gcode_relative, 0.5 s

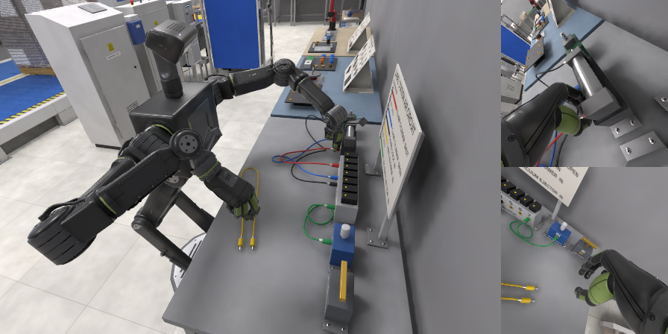R 345 -309 247, 0 0 -100, 100 -7 0, 24, tips 16 27 124, 24 66 125, 6 66 125, -10 40 66, -21 39 59. L 559 314 57, 1 -8 -100, 0 -100 8, 9, tips 13 -35 124, 26 -58 125, 7 -59 125, -10 -43 56, -22 -41 51. Base. Camera 541 -734 749, -28 74 -61, 95 30 -8

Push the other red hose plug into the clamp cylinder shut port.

T1 G91 G1 X-0.3 Y0.4 Z0.2 A-0.1 B-0.1 C0.0 S24.4
T2 G91 G1 X3.8 Y-2.5 Z-0.2 A8.6 B-0.5 C0.2 S0.0
T2 M100 (thumb) 1.0 -0.4 -2.0
T2 M100 (middle) 0.3 -0.9 1.7
